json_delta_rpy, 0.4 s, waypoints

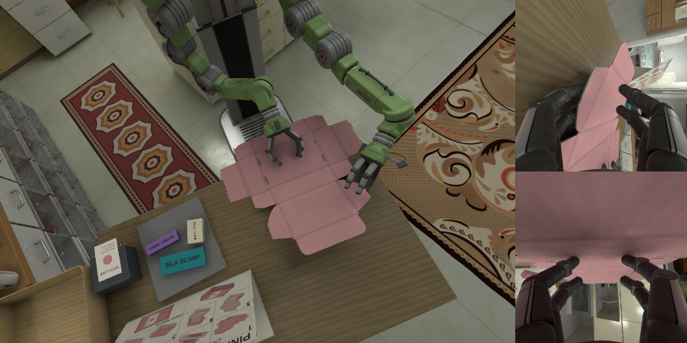R 598 -18 909, 88 -1 -48, 2 100 1, 61, tips 18 -39 146, 18 38 146, -18 38 147, -18 -38 147. L 801 120 955, 52 -75 -42, 4 -46 89, 50, tips 18 33 147, 18 -33 147, -18 -35 147, -18 32 147. Base. Camera 966 -162 1771, -39 3 -92, 37 92 -13

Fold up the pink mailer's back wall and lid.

{"right": {"position": {"x": -0.1, "y": -0.6, "z": -16.9}, "rotation": {"roll": -0.8, "pitch": 1.4, "yaw": 0.3}, "grip": 0.47, "thumb": {"thumb_x": 3.0, "thumb_y": 3.0, "thumb_z": 0.0}, "index": {"index_x": 0.0, "index_y": 1.0, "index_z": 1.0}, "middle": {"middle_x": 0.0, "middle_y": -0.2, "middle_z": 0.0}, "ring": {"ring_x": 0.0, "ring_y": 0.2, "ring_z": 0.0}}, "left": {"position": {"x": -49.9, "y": -26.0, "z": 11.5}, "rotation": {"roll": 2.6, "pitch": -17.1, "yaw": -20.0}, "thumb": {"thumb_x": 0.0, "thumb_y": 0.2, "thumb_z": 0.0}, "index": {"index_x": 0.0, "index_y": 0.3, "index_z": 0.0}, "middle": {"middle_x": 0.0, "middle_y": 6.6, "middle_z": -1.0}, "ring": {"ring_x": 0.0, "ring_y": -0.3, "ring_z": 0.0}}, "base": {"forward": 0.1, "left": 0.1, "turn_left": 0.0}}
